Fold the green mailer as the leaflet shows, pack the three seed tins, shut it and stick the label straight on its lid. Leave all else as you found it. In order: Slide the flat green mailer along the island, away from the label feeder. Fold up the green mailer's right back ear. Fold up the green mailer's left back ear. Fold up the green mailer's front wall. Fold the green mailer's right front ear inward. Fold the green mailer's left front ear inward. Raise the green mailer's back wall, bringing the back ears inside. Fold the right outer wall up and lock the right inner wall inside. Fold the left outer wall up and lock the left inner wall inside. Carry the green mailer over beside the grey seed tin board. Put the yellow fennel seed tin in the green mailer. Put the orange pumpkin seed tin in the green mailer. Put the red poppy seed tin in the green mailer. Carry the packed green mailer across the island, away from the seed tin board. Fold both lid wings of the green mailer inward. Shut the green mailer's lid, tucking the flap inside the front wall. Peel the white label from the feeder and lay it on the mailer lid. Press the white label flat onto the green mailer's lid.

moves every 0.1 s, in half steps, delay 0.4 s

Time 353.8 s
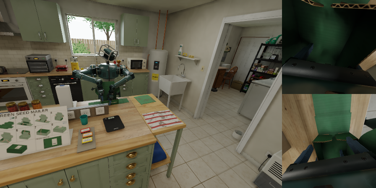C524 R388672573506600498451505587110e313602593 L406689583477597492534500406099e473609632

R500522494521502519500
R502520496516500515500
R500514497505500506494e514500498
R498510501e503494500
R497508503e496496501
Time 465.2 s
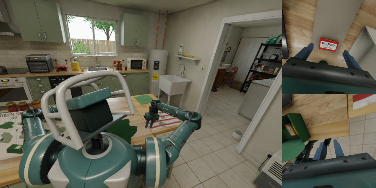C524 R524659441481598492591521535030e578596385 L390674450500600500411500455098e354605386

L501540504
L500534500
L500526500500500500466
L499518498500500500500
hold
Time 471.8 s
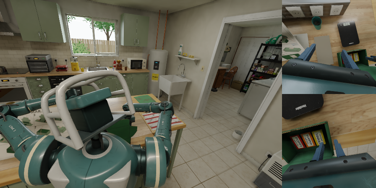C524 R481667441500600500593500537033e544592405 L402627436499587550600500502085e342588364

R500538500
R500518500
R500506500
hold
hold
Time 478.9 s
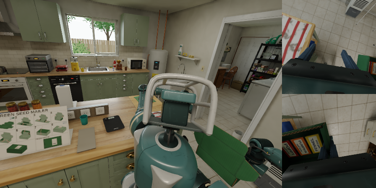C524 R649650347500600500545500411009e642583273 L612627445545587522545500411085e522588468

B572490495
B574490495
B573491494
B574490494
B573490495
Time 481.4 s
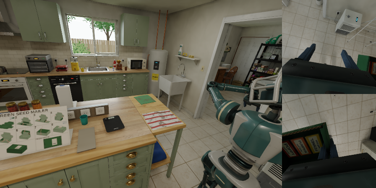C524 R794650384500600500538500408009e782583310 L765627484546587519538500408085e677588513

B514500520
B520501527
B525501533
B529501540
B533501546
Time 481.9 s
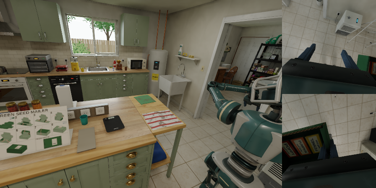C524 R797650387500600500540500409009e788583315 L765626487546587520541500409085e676588515

B537502552
B541502557
B545502562
B548503566
B551504571
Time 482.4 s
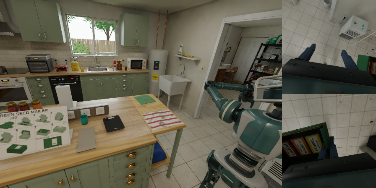C524 R808650411500600500553500415009e812583341 L763626505543586527553500416085e669588520

B553504574
B555504576
B557504579
B559504582
B559504583
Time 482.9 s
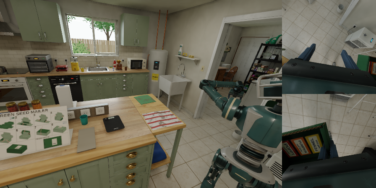C524 R820650454500600500572500431009e841583388 L752626534535587536573500431085e658588526

B560505584
B561505585
B561505586
B560505584
B559505582
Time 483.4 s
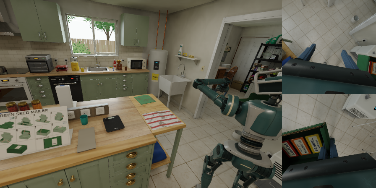C524 R817650515500600500591500459009e858583453 L727626568521587546591500459085e642588528

B558504581
B556504578
B554504575
B551503571
B549503568
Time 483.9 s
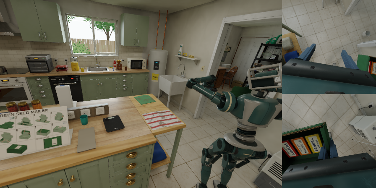C524 R797650568500600500599500489009e855583522 L695626590505587550599500490085e626588526

B546503564
B542502559
B538502553
B534502547
B530501542
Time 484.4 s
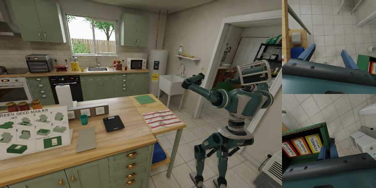C524 R770650603500600500599500514009e835583577 L666626600493587550599500514085e614588520

B526500537
B521500529
B516501523
B511501516
B506500509
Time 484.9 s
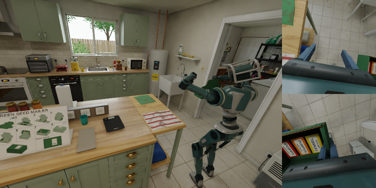C524 R745650624500600500595500532009e815583609 L642627602484587547595500532085e607588515

B503500503
B504500500
B509500499
B515500500
B520500500
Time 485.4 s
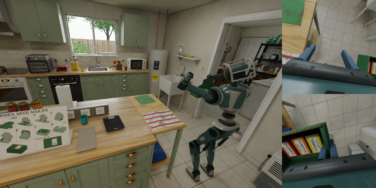C524 R735650631500600500593500538009e808583618 L634627602481587546592500538085e605588513

B526500500
B531500500
B536500500
B540500500
B545500500
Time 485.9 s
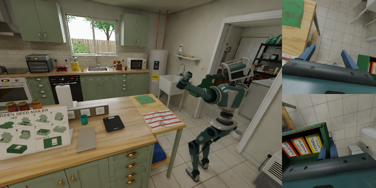C524 R732650638500600500593500538009e805583626 L631626610481586546592500538085e602588521

B549500500
B553500500
B557500500
B560500500
B563500499
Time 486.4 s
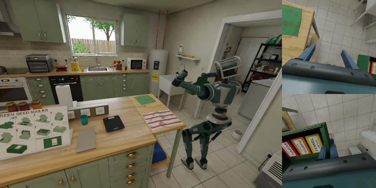C524 R724650657500600500593500538009e796583647 L624626628481587546592500538085e593588542

B566500499
B568500500
B570500500
B572500500
B573500500
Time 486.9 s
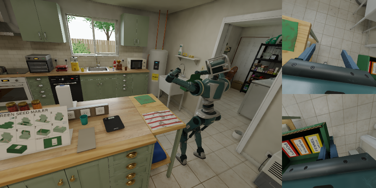C524 R712650687500600500593500538009e784583678 L612626658481587546593500538085e581588573

B574500500
B574499499
B574499499
B574500500
B574501500
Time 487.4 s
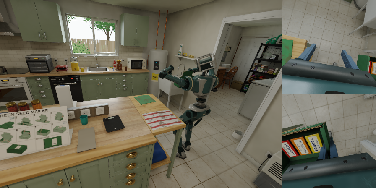C524 R696650727500600500593500538009e769583714 L596626698481587546593500538085e566588610

B572500500
B571500500
B569500500
B567500500
B565500500
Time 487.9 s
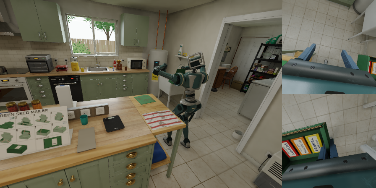C524 R683650760500600500593500537009e755583751 L582627732481587546593500538085e551588647

B561500499
B558500499
B555500500
B552500500
B547500500
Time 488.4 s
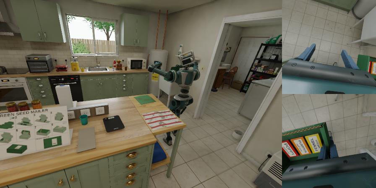C524 R668650797500600500593500537009e741583784 L567627769481587546593500538085e538588680

B542500500
B537500500
B533500500
B528500500
B523500500
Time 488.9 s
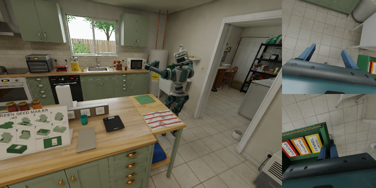C524 R658650822500600500593500537009e731583809 L557627794481587546593500538085e527588705

B517500500
B512500500
B507500500
B503500501
B504500505
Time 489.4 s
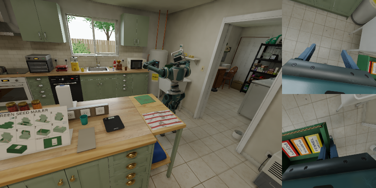C524 R653650835500600500593500537009e726583823 L552627807481587546593500538085e522588719

B509500512
B515500520
B520500527
B525501533
B530501539
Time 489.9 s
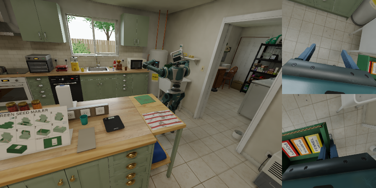C524 R651649838500600500592500538009e723583827 L551626809481586546592500539085e521588720

B534501545
B538502552
B542502557
B545503561
B549503565
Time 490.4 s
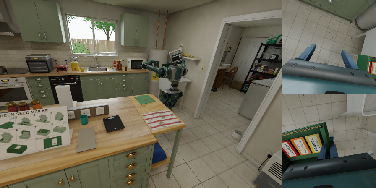C524 R632650848500600500587500549009e702583848 L535626808475586544587500549085e516588715

B552503570
B555504574
B557504578
B559505580
B560505581
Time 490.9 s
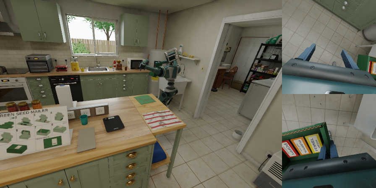C524 R587650863500600500572500570009e659583878 L504626799465587536572500570085e510588705

B562505584
B562504584
B563505585
B563505584
B562505584
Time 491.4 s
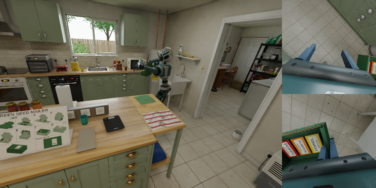C524 R537650865500600500550500586009e596583901 L475626781457587525550500587085e505588691

B561504582
B559504580
B557504578
B555504575
B552504570
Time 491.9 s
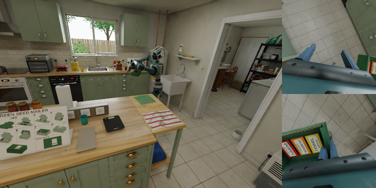C524 R481650850500600500521500598009e526583903 L448627751451587510520500598085e505588675

B550503567
B546503562
B543502557
B538502552
B534501547
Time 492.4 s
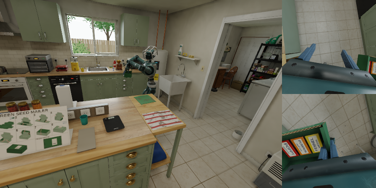C524 R437650823500600500492500600009e467583886 L433626718450587496492500600085e510588662

B529501540
B525501534
B520501527
B515500520
B510500513
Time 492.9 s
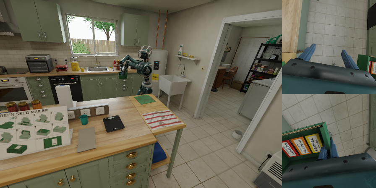C524 R412650796500600500473500596009e430583866 L429627693452587487472500596085e514588654

B505500506
hold
hold
hold
hold
